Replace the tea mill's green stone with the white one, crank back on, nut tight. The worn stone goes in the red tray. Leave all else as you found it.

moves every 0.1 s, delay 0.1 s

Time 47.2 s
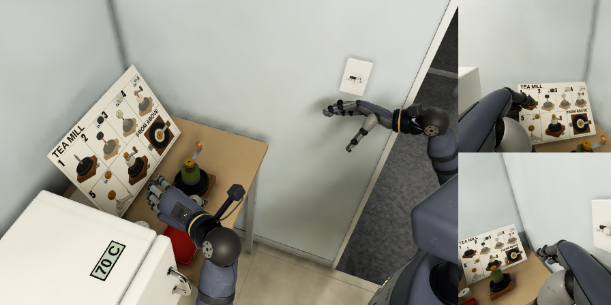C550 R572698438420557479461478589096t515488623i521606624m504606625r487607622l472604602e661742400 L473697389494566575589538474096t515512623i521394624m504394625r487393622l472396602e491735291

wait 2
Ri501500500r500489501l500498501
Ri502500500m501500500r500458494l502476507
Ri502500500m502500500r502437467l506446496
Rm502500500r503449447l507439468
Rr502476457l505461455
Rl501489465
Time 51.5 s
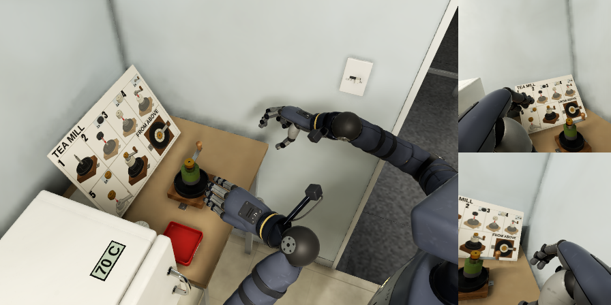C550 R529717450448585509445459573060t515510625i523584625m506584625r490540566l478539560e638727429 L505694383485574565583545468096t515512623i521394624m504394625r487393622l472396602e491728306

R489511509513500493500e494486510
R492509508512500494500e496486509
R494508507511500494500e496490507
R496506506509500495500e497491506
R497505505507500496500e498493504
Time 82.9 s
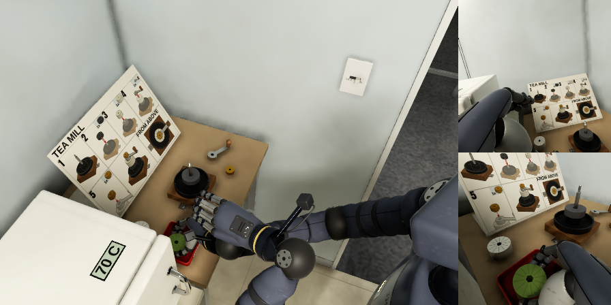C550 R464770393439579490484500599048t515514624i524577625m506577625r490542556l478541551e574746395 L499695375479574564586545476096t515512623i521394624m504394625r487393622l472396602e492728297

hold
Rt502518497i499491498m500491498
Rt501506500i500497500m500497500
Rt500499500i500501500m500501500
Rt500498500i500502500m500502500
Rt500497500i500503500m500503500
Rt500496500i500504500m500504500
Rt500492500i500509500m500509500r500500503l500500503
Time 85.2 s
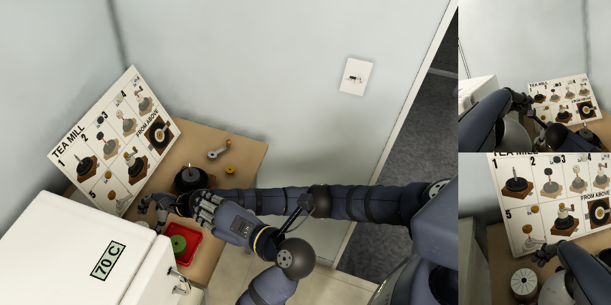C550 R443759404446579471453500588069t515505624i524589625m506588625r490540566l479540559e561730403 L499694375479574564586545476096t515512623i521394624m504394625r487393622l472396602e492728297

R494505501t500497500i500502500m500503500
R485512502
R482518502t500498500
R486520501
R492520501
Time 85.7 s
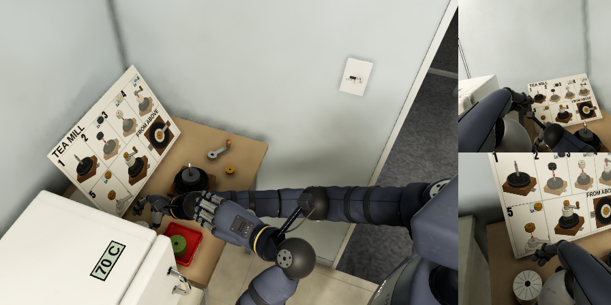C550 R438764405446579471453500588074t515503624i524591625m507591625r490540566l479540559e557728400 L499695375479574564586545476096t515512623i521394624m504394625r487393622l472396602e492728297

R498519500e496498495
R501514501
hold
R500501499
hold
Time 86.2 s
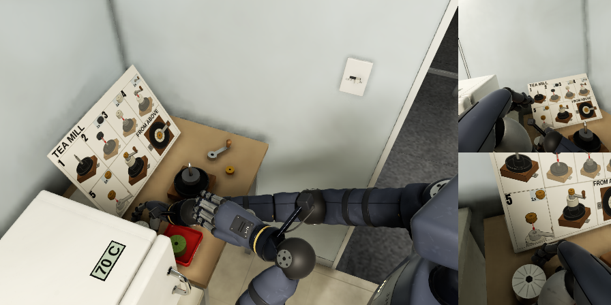C550 R436772406446579471453500588074t515503624i524591625m507591625r490540566l479540559e554727397 L499695375479574564586545476096t515512623i521394624m504394625r487393622l472396602e492728297

hold
R500500500t500509500i500492500m500492500
Rt500512500i500488500m500488500
Rt500512500i500488500m500488500
Rt500510500i500490500m500489500
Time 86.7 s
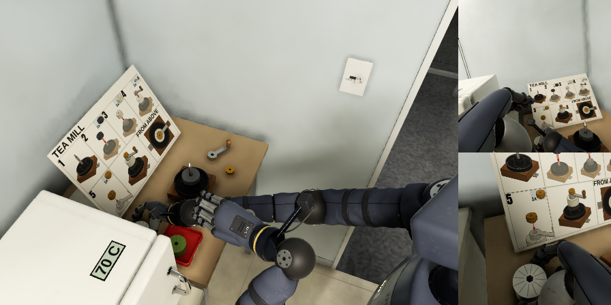C550 R436772405446579471453500588056t515511624i524582625m506582625r490540566l479540559e554727397 L499695375479574564586545476096t515512623i521394624m504394625r487393622l472396602e492728297

Rt500504500i499499500m500499500
Rt501512498i499496499m500497498r500500497l500500498
Rt501522496i499492498m499493497
Ri499490499m499491498r500500497l501500497
R501490501t502523496i499486498m500488498r500500497
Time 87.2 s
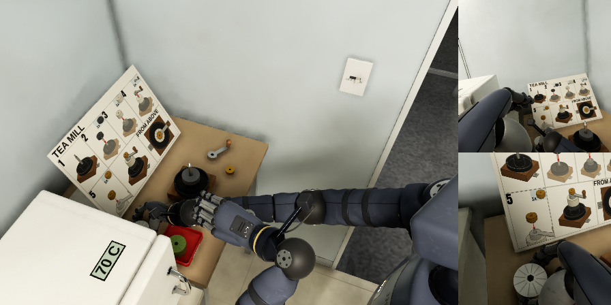C550 R436772405446579471453500588049t515515624i524580625m506579625r490540563l478540557e554727397 L499695375479574564586545476096t515512623i521394624m504394625r487393622l472396602e492728297

R502473502500501500500t502522496r500500497l501501498
R507460508500505500500r500500497l500500498
R516455516500510500500r500500497l500500498
R522455522500513500500
R524455525500514500500r500501497l500501498e511497520
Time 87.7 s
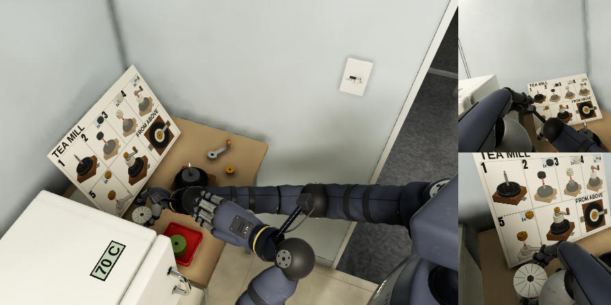C550 R440755410443579477462500593049t515515624i524579625m507578625r490540559l479540554e557727402 L499695375479574564586545476096t515512623i521394624m504394625r487393622l472396602e492728297

R526458527500515500500e509495519
R528462530500516500500e509495517
R531468533500516500500r499501499l500501498e510497516
R533476536500516500500e513499516
R535484537500515500500e516501516
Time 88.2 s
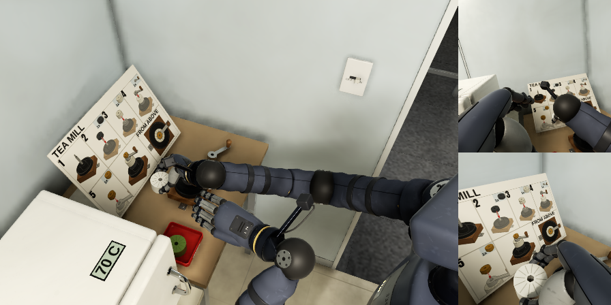C550 R455736426439579494489500599049t515515624i524579625m507578625r490542556l478541551e563726411 L499695375479574564586545476096t515512623i521394624m504394625r487393622l472396602e492728297

R535491538500514500500r500502499e519502516
R532499535500511500500e520504514
R526507529e521506512
R518508519e517505509
R508504509e508502504
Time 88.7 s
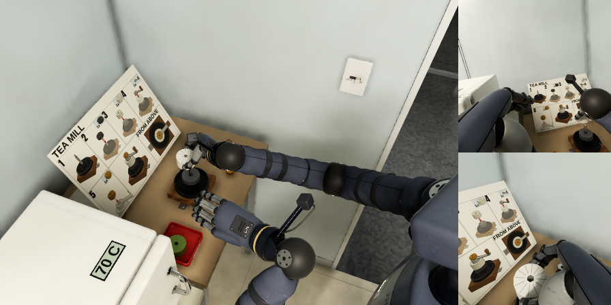C550 R471735445438579505508500600049t515515624i524579625m507578625r490543556l478542551e573727419 L499695375479574564586545476096t515512623i521394624m504394625r487393622l472396602e492728297

R502500501500501500500e501500501
hold
hold
R499500499500500499500
R498502499500500497500t503523495
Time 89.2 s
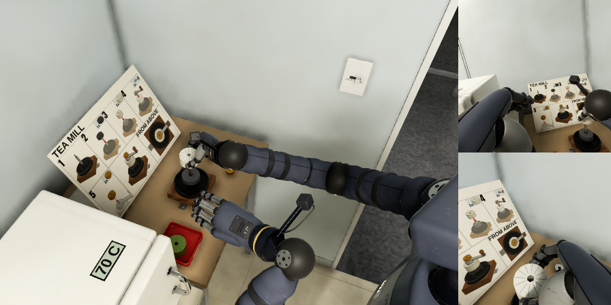C550 R472735445439579505508500600049t515515624i524579625m507578625r490543556l478542551e575728420 L499695375479574564586545476096t515512623i521394624m504394625r487393622l472396602e492728297

R498506499
R500509499
R501511500
R501511500
R501512500
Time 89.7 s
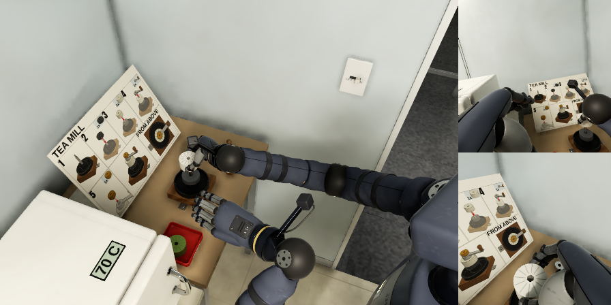C550 R471740445441580505508500600049t515515624i524579625m507578625r490543556l478542551e574729419 L499695375479574564586545476096t515512623i521394624m504394625r487393622l472396602e492728297

R500513499
R500516499
R500520500
R500520500
R500516499
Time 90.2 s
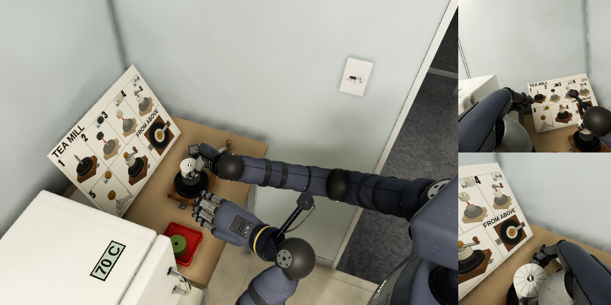C550 R472749445441580505508500600049t515515624i524579625m507578625r490543556l478542551e576732417 L499695375479574564586545476096t515512623i521394624m504394625r487393622l472396602e492728297

R500508499
R500503499
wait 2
R500501500499500500500t501512499i499493500m500494499
Rt500499500i500499500m500499500
Rt500498500i500501500m500501500
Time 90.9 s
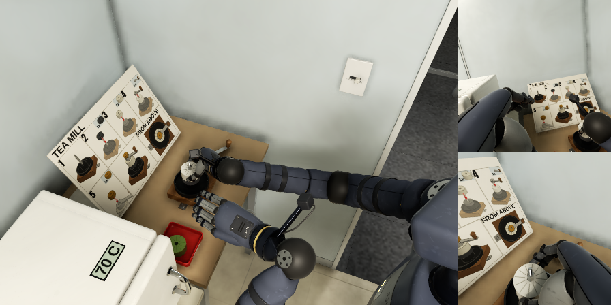C550 R472752445440580505508500600049t515515624i524579625m507579625r490543556l478542551e577733416 L499695375479574564586545476096t515512623i521394624m504394625r487393622l472396602e492728297

Rt500498500i500503500m500503500
Rt500497500i500504500m500504500
R500497499t500492500i500508500m500508500r500499502l500499501
R500482500r500496504l501498505e497492506
R500465501501499500500t500495500i499504500r500499505l500499504
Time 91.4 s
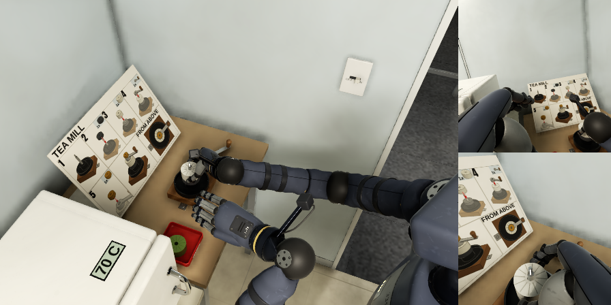C550 R471752445441580505508500600060t515510624i524584625m507584625r490543556l478541551e577733416 L499695375479574564586545476096t515512623i521394624m504394625r487393622l472396602e492728297

R503458507501498498500r500499503l501498504
R506461513501496495500r500501504l500499504
R510473523502492491500l501499504
R513487530502489488500r500501503l500501503
R514498532502489487500t500501500r500500502l500500502
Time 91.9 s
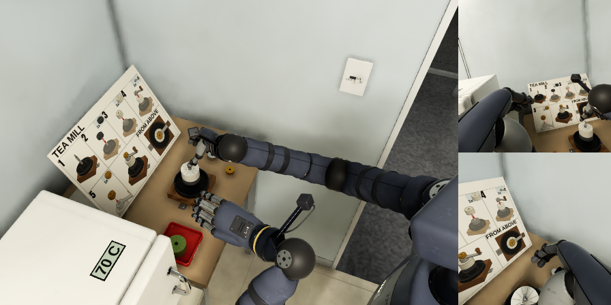C550 R474734450446584503502498600069t515505624i523588625m507588625r490541563l479539558e575725423 L499695375479574564586545476096t515512623i521394624m504394625r487393622l472396602e492728297

R512506529503489487500l500500501e508484516
R510515525503488487500r500499501
R509523522503488487500r500499501
R508529519503489487500
R507531517503489487500
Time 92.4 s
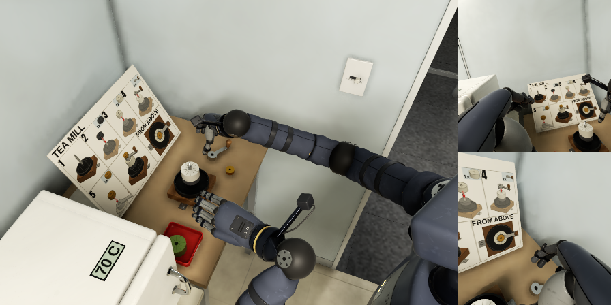C550 R481740465468595498479496598068t515505624i523588625m507588625r490541565l478539559e579718430 L499695375479574564586545476096t515512623i521394624m504394625r487393622l472396602e492728297

R507532517503488487500r500500501
R506533517503488486500
R506533517503489487500
R506530515503490488500
R505519510502493492500
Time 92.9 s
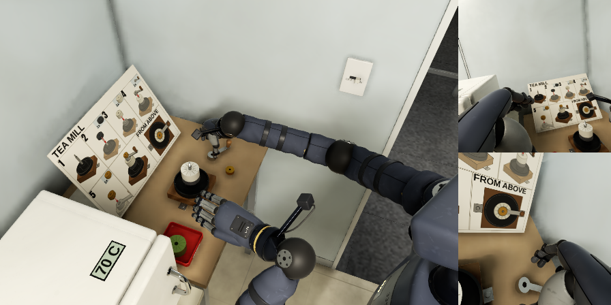C550 R485758474493600498458499591068t515505624i523588625m507588625r490540566l478539560e577716429 L499695375479574564586545476096t515512623i521394624m504394625r487393622l472396602e492728297

hold
hold
R500499499
R499501500500501501500t500505500i500496500m500496500
R497510502499501503500t500513500i500488500m500488500
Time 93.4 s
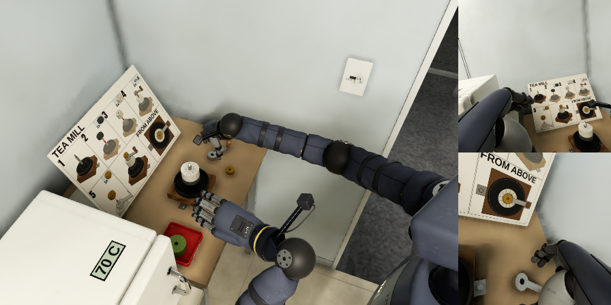C550 R487762477501600500452500588068t515505624i523588625m507588625r490541566l478539560e575716429 L499695375479574564586545476096t515512623i521394624m504394625r487393622l472396602e492728297

R496518504497501505500t500513500i500488500m500488500
R497519503497500504500t500511500i500488500m500488500
R499516502t500510500i500488500m500488500
R500514501500500501500t500509500i500488500m500488500
R500513500t500509500i500492500m500493500
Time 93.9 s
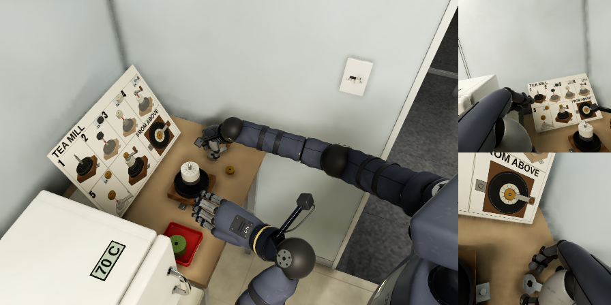C550 R485769478495600497453501588040t515519624i523574625m507574625r490541566l478539560e574718427 L499695375479574564586545476096t515512623i521394624m504394625r487393622l472396602e492728297

R500508500t500508500i500494500m499500500
R500503500500501500500t500506498i500497499m499496498r500500499l500500499
Rt501515495i499493497m499491496r500500497l501500497
R500501500500500500500t502519494i498491497m500489496
R500500500t501514496i499493498m500492497r500500497l501501497
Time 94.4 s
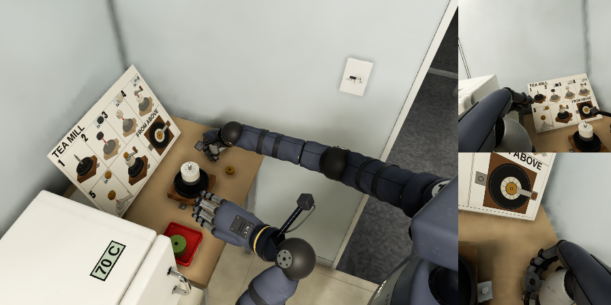C550 R485773478495600497454501589025t515526624i524565625m506566625r490541565l479539558e573719426 L499695375479574564586545476096t515512623i521394624m504394625r487393622l472396602e492728297

Rt501516496i499491498m500491498r500500497l501501497
Rr500500497
Rt501517495m500491497r500500497l500500498
hold
Rt502518495i498491497m500490496r500501497l500500498
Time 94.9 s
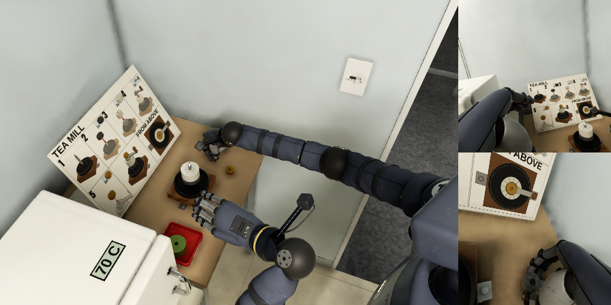C550 R485773478495600497453500588024t515526624i524564625m506565625r490540560l479540554e574719426 L499695375479574564586545476096t515512623i521394624m504394625r487393622l472396602e492728297

hold
R500498500t502519495i498490497r500501498l500501498
R500486499500499500500t502520494r499501498
R499471497500497500500
R495460489501492500500t502521494m500489496r499501499l500501499e506489511
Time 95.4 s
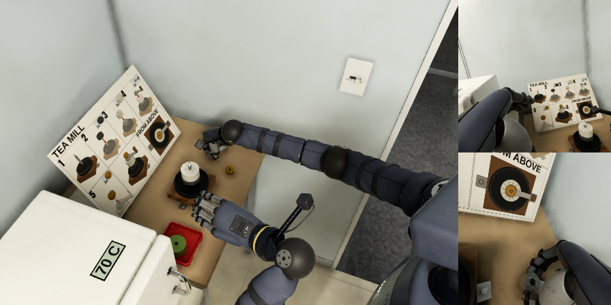C550 R485770478495600497452501588024t515526624i524564625m506565625r490542557l479541551e574719426 L499695375479574564586545476096t515512623i521394624m504394625r487393622l472396602e492728297

R491457480501487499500t502522493i498489496r500501499
R488457473501484499500t502523492i498488496m500488495
R486459470502483498500m499488495
R484463467502483498500
R483465464501482499500
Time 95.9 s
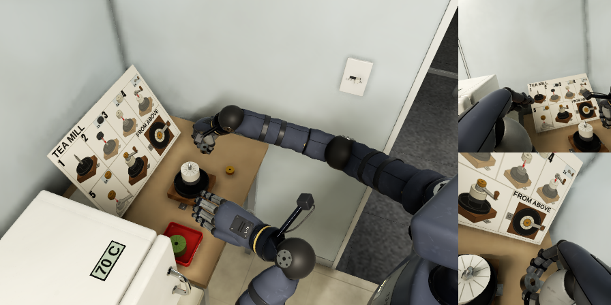C550 R480748466497600499432499573023t515526624i524564625m506565625r490543556l478542551e576713430 L499695375479574564586545476096t515512623i521394624m504394625r487393622l472396602e492728297

R483467462501482499500
R483470463501484499500
R485486467501489499500
R489501475
R494506486
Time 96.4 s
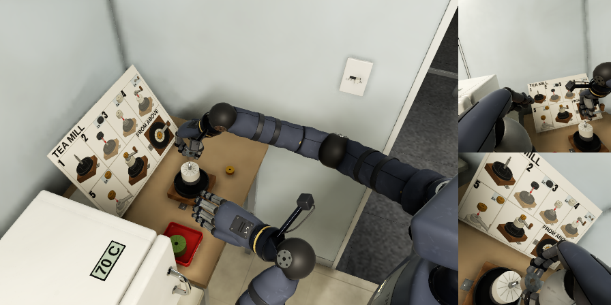C550 R471736447499600501415499553023t515526624i524564625m506565625r490543556l478542551e570709429 L499695375479574564586545476096t515512623i521394624m504394625r487393622l472396602e492728297

hold
R500500500
R500500500500499500500
Re501497502
hold
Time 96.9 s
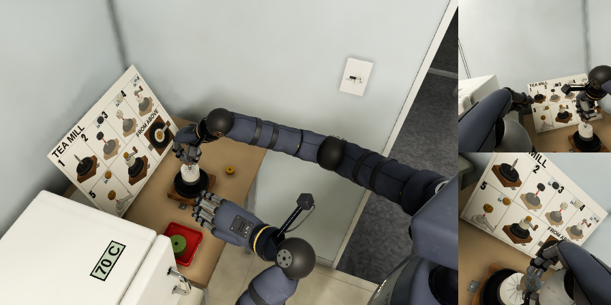C550 R470737445499600500415499552023t515526624i524564625m506565625r490543556l478542551e569710427 L499695375479574564586545476096t515512623i521394624m504394625r487393622l472396602e492728297

R501499500
R501499500
hold
hold
R501500500501506500500
R501502500502510499500
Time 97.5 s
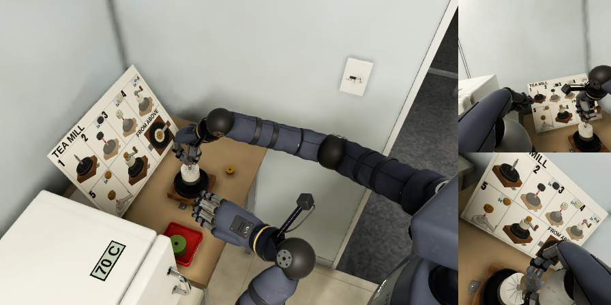C550 R470737445499600500415499552023t515526624i524564625m506565625r490543556l478542551e569709428 L499695375479574564586545476096t515512623i521394624m504394625r487393622l472396602e492728297

R501505499502507499500
R500508499
R500510500500501500500
R500510500
R500510500
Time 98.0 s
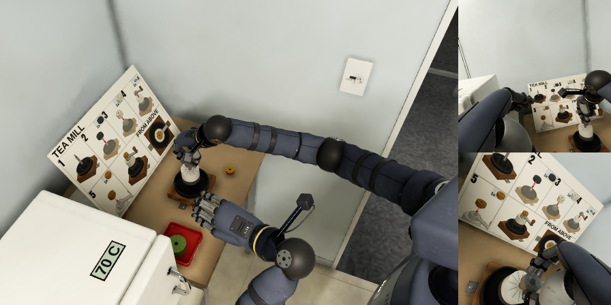C550 R470740445500600502420499560023t515526624i524564625m506565625r490543556l478542551e569711427 L499695375479574564586545476096t515512623i521394624m504394625r487393622l472396602e492728297

R500510499
R500510499
R500509500
R500505500
hold
